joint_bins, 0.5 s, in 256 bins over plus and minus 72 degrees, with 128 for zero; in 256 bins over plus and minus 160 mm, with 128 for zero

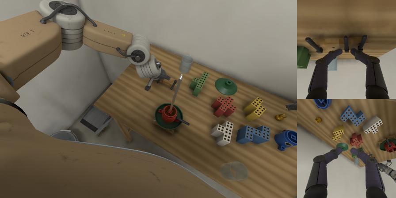R joints 126 53 -124 115 -58 9 21, 423 -298 231, 27 22 -94, -65 76 0, 20, tips 0 -19 146, 0 18 146. L joints 78 20 -109 87 -44 -41 51, 520 145 42, 59 -6 -81, 11 99 0, 20, tips 0 19 146, 0 -18 147. Torso joints 558. Base. Head 23 60. Camera 80 25 590, 46 20 -87, 39 -92 0

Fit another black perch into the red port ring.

128 128 128 128 128 128 128 40 128 128 128 128 128 128 127 128 128 126 129 129 127 24 128 123 127 128 132 128 128 128 128 128 128 128
